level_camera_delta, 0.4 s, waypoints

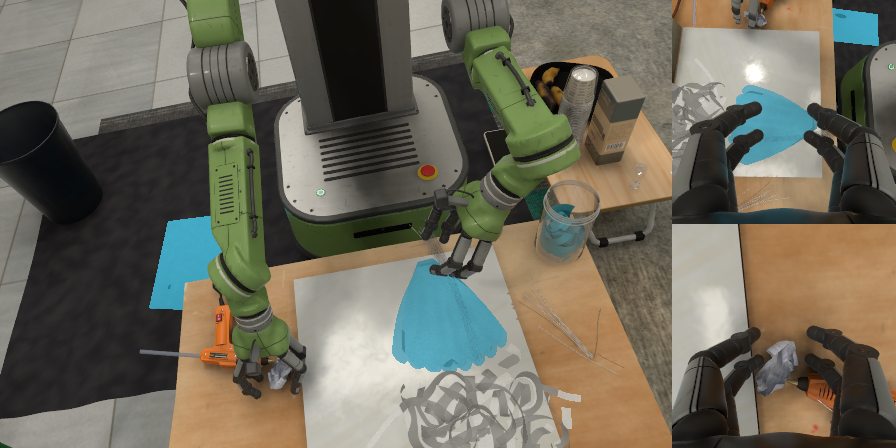R -246 927 349, 2 94 -34, -100 0 -7, 51, tips 18 -33 147, 18 33 146, -18 33 147, -18 -33 147. L 58 778 496, -53 85 -6, -12 0 99, 50, tips 18 33 147, 18 -33 147, -18 -33 147, -18 33 147. Camera 949, -12 80 59, 99 15 0

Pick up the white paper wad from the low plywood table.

R500500500500500500489t500505500i500495500m500495500r500505500 L500500500500500500501t500501500i500500500m500500500r500500500
